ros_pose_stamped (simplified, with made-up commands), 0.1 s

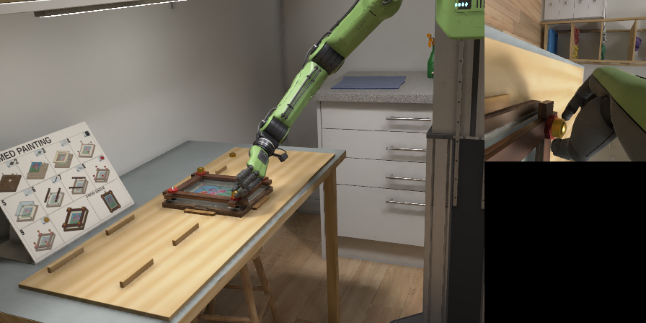R 352 -580 79, 46 -62 -64, 80 59 0, 16, tips 14 26 124, 15 69 125, 6 43 74, -10 40 66. Base. Camera 1692 152 648, -84 -45 -30, -45 89 -7
pose: {position: {x: 0.3522, y: -0.5803, z: 0.0789}, orientation: {x: 0.408, y: 0.808, z: -0.191, w: 0.380}}
gripper: {position: 0.0156}
thumb: {thumb_x: 0.0145, thumb_y: 0.0255, thumb_z: 0.1240}
index: {index_x: 0.0153, index_y: 0.0691, index_z: 0.1254}
middle: {middle_x: 0.0062, middle_y: 0.0431, middle_z: 0.0737}
ring: {ring_x: -0.0099, ring_y: 0.0403, ring_z: 0.0657}
base: {forward: 0.0000, left: 0.0000, turn_left: 0.000}

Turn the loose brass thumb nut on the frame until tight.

pose: {position: {x: 0.3524, y: -0.5800, z: 0.0788}, orientation: {x: 0.410, y: 0.807, z: -0.191, w: 0.379}}
gripper: {position: 0.0130}
thumb: {thumb_x: 0.0155, thumb_y: 0.0285, thumb_z: 0.1240}
index: {index_x: 0.0153, index_y: 0.0652, index_z: 0.1254}
middle: {middle_x: 0.0058, middle_y: 0.0435, middle_z: 0.0732}
ring: {ring_x: -0.0099, ring_y: 0.0404, ring_z: 0.0658}
base: {forward: -0.0001, left: 0.0000, turn_left: 0.000}
